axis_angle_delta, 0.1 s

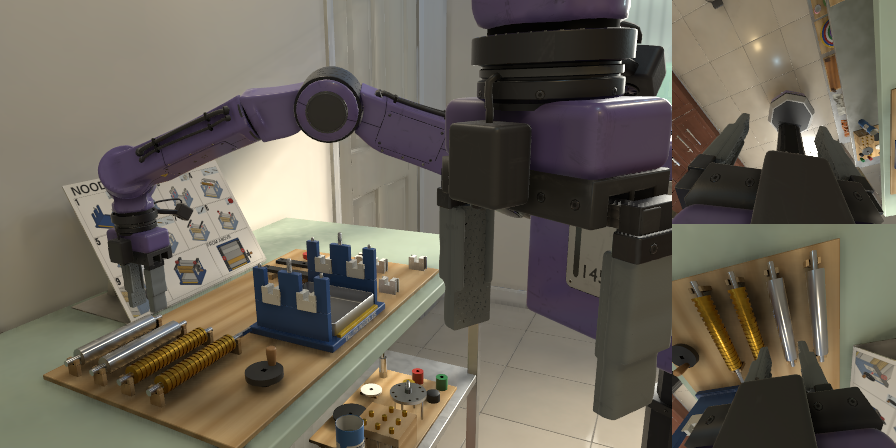R 562 -563 107, -1 1 -100, 51 -86 -1, 40. L 462 157 317, 0 0 -100, 0 -100 0, 94. Base. Camera 673 349 456, -44 -86 -26, -89 46 -4

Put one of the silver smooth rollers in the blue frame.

right position: 0.2 -0.1 -1.2; rotation: -0.32 -0.61 0.73 1.4
left position: -0.1 0.0 0.0
base: 0.0 0.0 0.0
